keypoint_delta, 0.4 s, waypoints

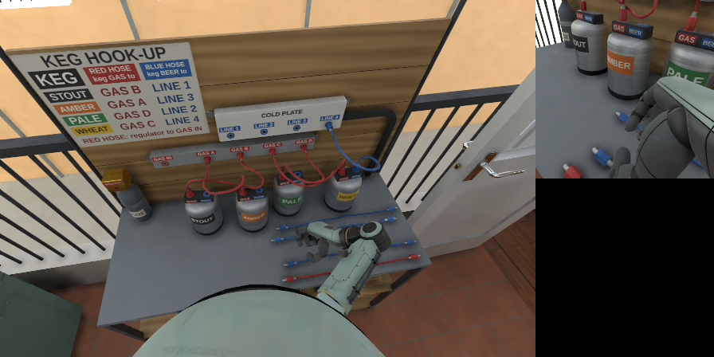R 124 858 367, -45 85 -26, -53 -2 85, 14, tips 22 33 129, 23 80 131, 8 53 90, -13 48 80. Base. Camera 953, 0 78 63, 100 0 0

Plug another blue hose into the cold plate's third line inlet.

R492551505495494490491495499t500500500i500500500m500500500r500500500 B500500500
